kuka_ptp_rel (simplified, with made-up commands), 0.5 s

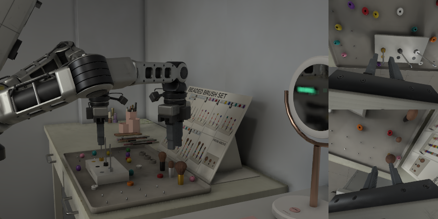R joints 114 24 -114 63 -64 87 -97, 559 -177 887, 0 1 -100, 75 66 1, 31. L joints 125 22 -115 110 -62 71 -109, 374 56 857, 0 0 -100, -7 -100 0, 29. Torso joints 241. Base. Camera 227 -1116 1147, 30 94 -16, 95 -30 0

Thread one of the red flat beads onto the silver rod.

R: PTP_REL {A1 0.10, A2 -1.09, A3 -0.97, A4 0.58, A5 0.78, A6 -1.17, A7 15.03}
L: PTP_REL {A1 1.35, A2 3.73, A3 2.61, A4 -5.00, A5 2.27, A6 7.08, A7 -8.62}
